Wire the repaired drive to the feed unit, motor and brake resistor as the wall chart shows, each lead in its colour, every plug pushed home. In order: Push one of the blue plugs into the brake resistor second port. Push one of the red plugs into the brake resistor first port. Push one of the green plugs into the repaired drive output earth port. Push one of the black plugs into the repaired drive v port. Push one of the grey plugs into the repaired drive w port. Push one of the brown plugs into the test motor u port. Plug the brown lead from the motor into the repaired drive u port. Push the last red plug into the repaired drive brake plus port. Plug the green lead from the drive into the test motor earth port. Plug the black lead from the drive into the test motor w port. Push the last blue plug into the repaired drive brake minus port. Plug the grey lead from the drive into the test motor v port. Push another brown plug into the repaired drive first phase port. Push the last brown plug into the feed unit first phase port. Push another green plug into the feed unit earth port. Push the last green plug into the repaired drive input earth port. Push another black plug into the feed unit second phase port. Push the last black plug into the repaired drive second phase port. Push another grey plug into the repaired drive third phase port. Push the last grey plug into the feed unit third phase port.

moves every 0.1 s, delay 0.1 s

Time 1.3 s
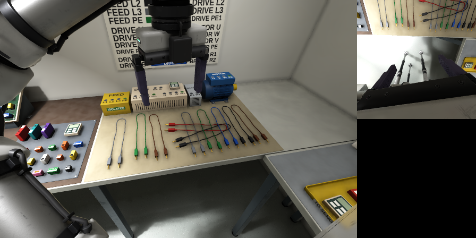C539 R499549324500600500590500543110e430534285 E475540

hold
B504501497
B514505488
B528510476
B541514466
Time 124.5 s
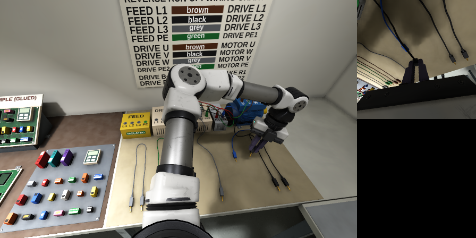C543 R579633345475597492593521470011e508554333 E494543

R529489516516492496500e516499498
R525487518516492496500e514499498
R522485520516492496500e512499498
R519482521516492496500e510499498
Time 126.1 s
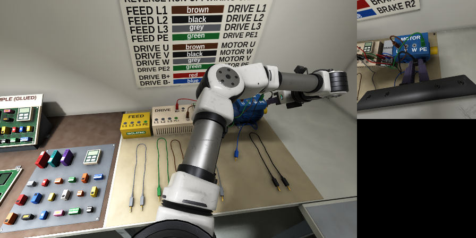C543 R599607393479572566595500531011e525555330 E494543

R488506535504498499500
R490506528502500500500
R492503523
R495501513
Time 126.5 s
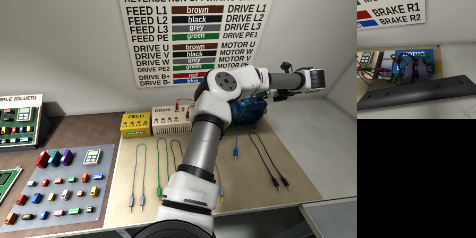C543 R594609406478570568595498532011e525558331 E494543

R499500504
hold
R500500500
hold
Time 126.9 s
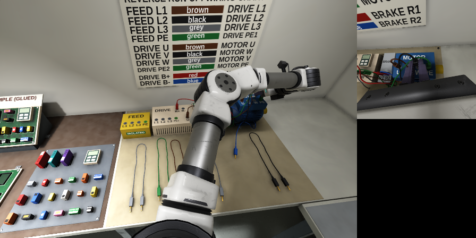C543 R594609408478570568595498532011e525558331 E494543

hold
hold
hold
hold
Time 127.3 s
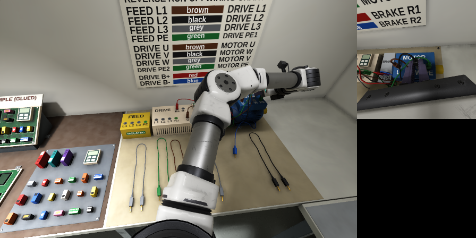C543 R594610408478570568595498532011e525558331 E494543

hold
R500503499
R501505498
R501505498
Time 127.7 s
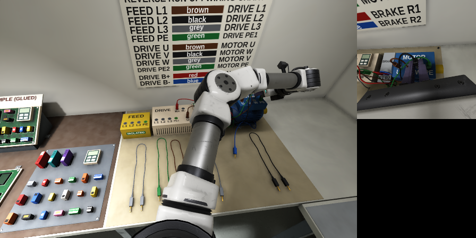C543 R594611407478570568595498532011e525559331 E494543

R500503499
R500504500
R500505501
R500506500
